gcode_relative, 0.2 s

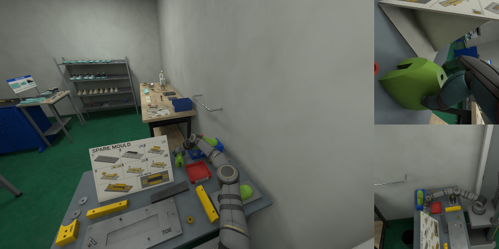R 673 -30 70, 37 -8 -93, 20 98 0, 39, tips 13 12 104, 18 65 105, 3 63 105. Base. Camera 26 129 722, 81 -27 -51, -32 -95 0

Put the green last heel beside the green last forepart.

G91 G1 X0.0 Y0.1 Z0.9 A0.0 B0.0 C0.0 S23.5
M100 (thumb) 0.5 9.0 -3.9
M100 (index) -0.4 -6.5 -2.3
M100 (middle) 0.0 -3.2 -0.8
